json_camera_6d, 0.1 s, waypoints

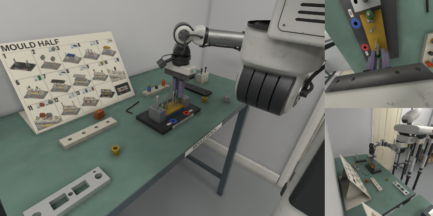R 61 -58 766, -4 86 50, -73 -37 57, 14. Base. Camera 418, 4 -86 -51
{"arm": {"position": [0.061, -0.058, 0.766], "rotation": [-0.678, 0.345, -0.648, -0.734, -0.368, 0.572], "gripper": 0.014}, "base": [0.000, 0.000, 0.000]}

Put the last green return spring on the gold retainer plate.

{"arm": {"position": [0.060, -0.036, 0.779], "rotation": [-0.678, 0.348, -0.647, -0.734, -0.360, 0.576], "gripper": 0.000}, "base": [0.000, 0.000, 0.000]}
